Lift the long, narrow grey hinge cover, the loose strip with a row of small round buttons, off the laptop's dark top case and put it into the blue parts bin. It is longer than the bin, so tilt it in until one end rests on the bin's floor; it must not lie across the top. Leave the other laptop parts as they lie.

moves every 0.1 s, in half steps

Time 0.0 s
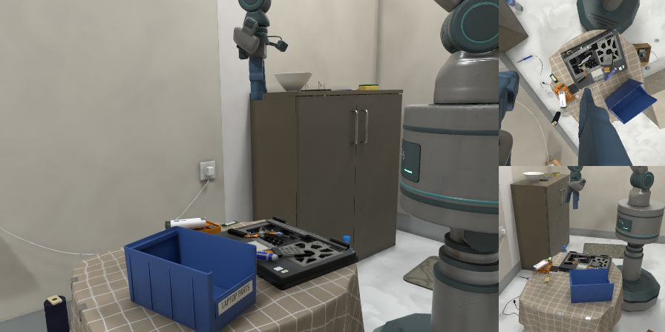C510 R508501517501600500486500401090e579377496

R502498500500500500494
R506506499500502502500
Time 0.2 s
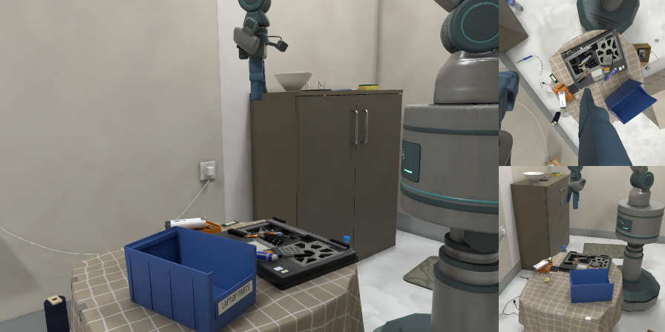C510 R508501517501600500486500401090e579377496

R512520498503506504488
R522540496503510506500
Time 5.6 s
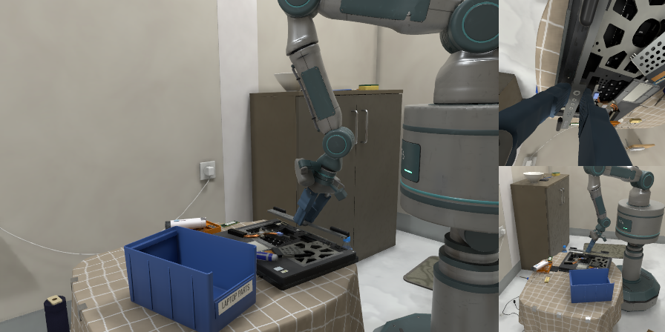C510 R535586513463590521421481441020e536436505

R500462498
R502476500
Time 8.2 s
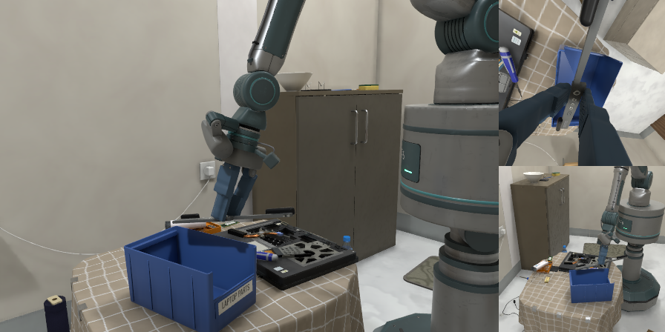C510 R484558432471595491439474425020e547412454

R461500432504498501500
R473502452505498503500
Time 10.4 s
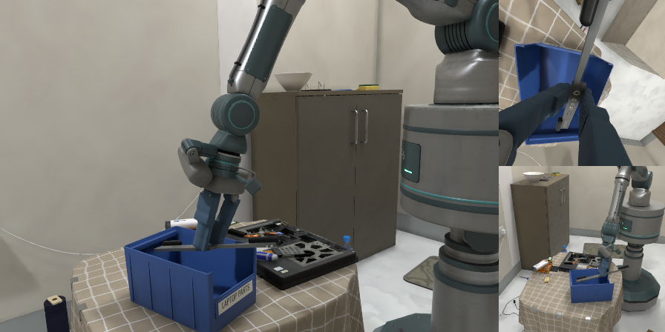C510 R478570424474596490439476424020e542427448

R497562507494500491500
R496566509495500493500
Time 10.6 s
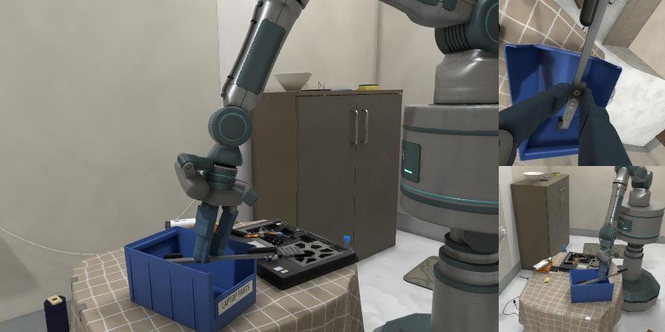C510 R477577425478597489438477425020e540433449

R494560509
R493548507
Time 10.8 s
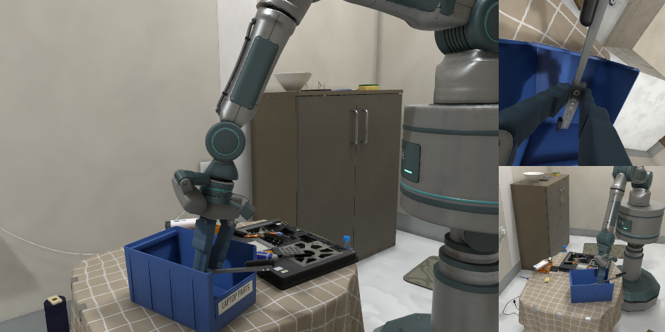C510 R476584425480597487438477425020e538440450

R495532507
R495522507
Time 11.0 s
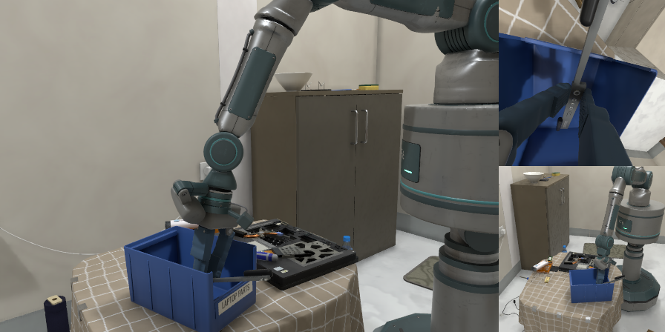C510 R476588426480597487438477425020e537444450

R497512505
R498506502
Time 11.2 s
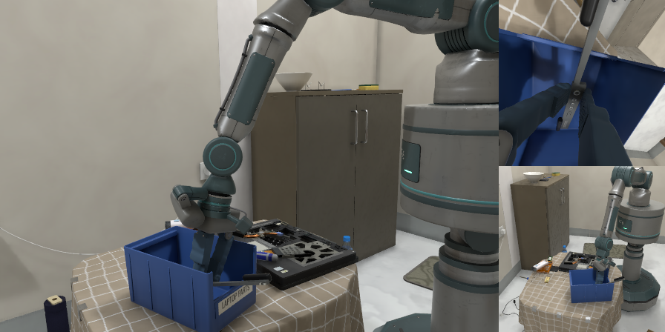C510 R475590426479597487438477425020e536445450

R500502502
hold
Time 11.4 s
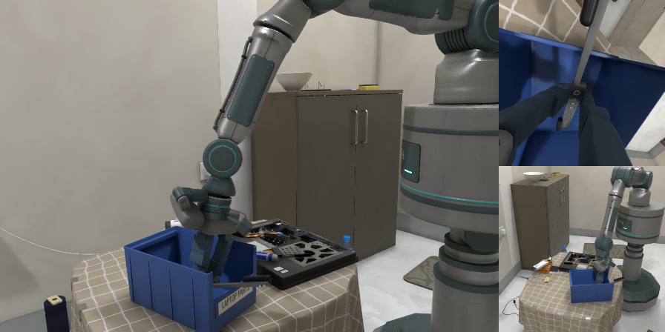C510 R475590426479597487438477425020e536446450

hold
hold
R502496502500500500517
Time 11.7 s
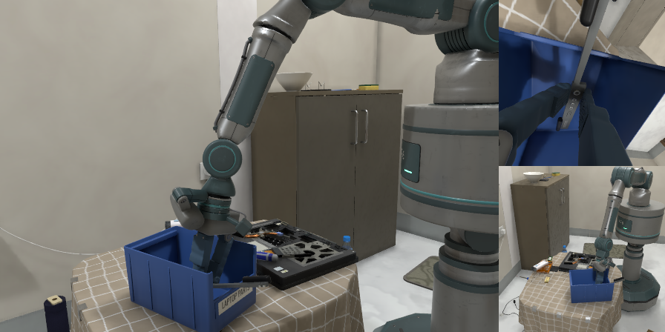C510 R475590427479597487438477425020e536446450

hold
hold
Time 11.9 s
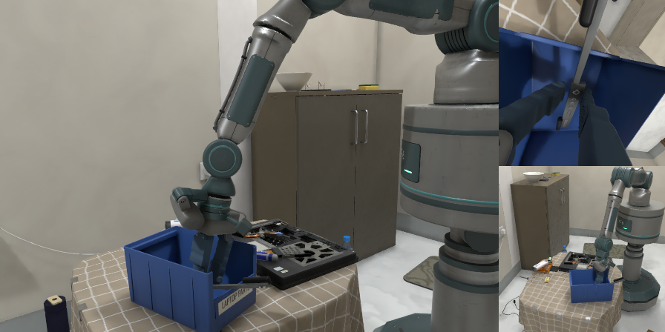C510 R475590427479597487438477425037e536446450

hold
R500490500
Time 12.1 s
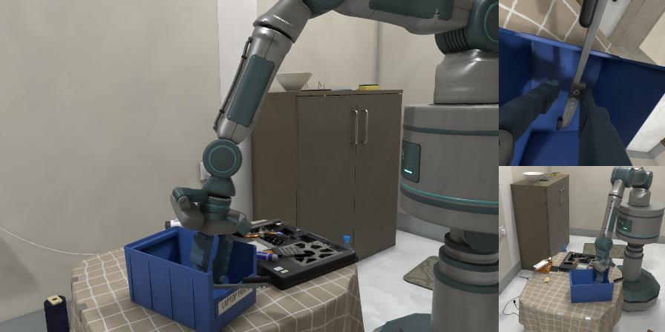C510 R475590427479597487438477425037e536446450

R500480498
R500462498
